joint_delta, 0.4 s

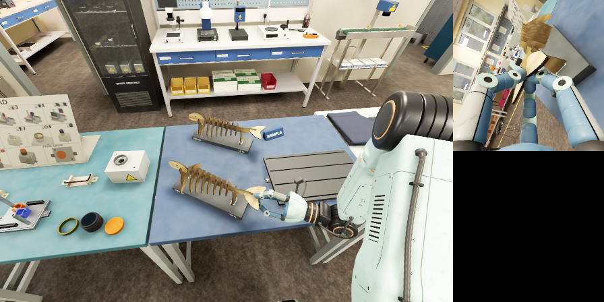R joints 31 45 136 87 90 -6, 355 51 95, 47 88 -7, -5 -6 -100, 0, tips 0 -10 145, 3 4 145, -2 4 143. Torso joints 276. Base. Camera 52 199 662, 68 -10 -73, -14 -99 0

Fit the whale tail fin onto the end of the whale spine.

R502500501498499500505t500495501i504502501m496502500 B500500500
